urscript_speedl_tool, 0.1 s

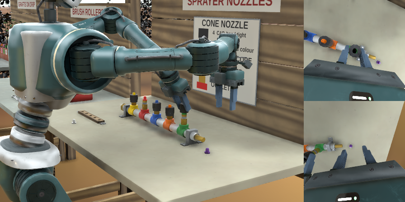R 249 330 1462, 0 100 1, 65 0 -76, 48. L 119 369 1606, 39 87 31, 62 0 -78, 32. Base. Camera 499, 0 21 98, 100 0 0

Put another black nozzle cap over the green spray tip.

speedl(in_tool([0.000, 0.000, 0.000, 0.00, 0.00, 0.00]), a=5) # right
rq_move(144) # right
speedl(in_tool([-0.028, 0.000, 0.046, 0.00, 0.00, 0.00]), a=5) # left
rq_move(255) # left
set_base([0.000, 0.000, 0.00])
